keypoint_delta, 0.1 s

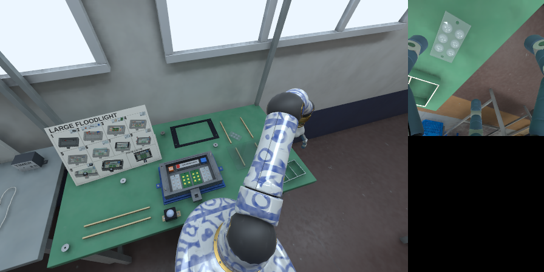R 461 741 583, 13 99 7, 88 -14 44, 132, tips 0 -74 147, 64 37 147, -64 37 147. Base. Camera 1605, 0 77 64, 100 0 0

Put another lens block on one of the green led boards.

R500497500500501498500501499t500500500i499500500m501499500 B500500500
